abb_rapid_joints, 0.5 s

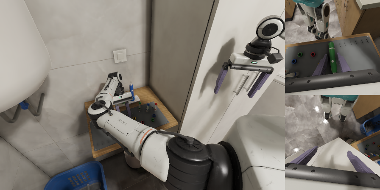R joints 122 8 -100 79 122 -91 68, 441 7 270, 0 0 -100, 0 100 0, 128. L joints 62 62 -64 54 94 -113 28, 373 496 24, -44 -32 -84, -59 81 0, 41. Torso joints 387. Base. Camera -83 301 631, 75 16 -64, 21 -98 0
T_ROB_R: MoveAbsJ [122.3,8.0,-100.3,78.8,122.3,-91.5,68.3], vmax, fine, tool0;
T_ROB_R: g_MoveTo 128.0;
T_ROB_L: MoveAbsJ [62.4,61.9,-64.5,54.0,94.1,-112.9,28.2], vmax, fine, tool0;
T_ROB_L: g_MoveTo 41.0;
Set_torso [387.1];
Set_base [0.0,0.0,0.0];

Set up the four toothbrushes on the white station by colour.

T_ROB_L: MoveAbsJ [61.9,61.6,-64.5,53.6,94.0,-112.1,27.8], vmax, fine, tool0;
T_ROB_L: g_MoveTo 1.0;
Set_base [-0.1,0.0,0.0];
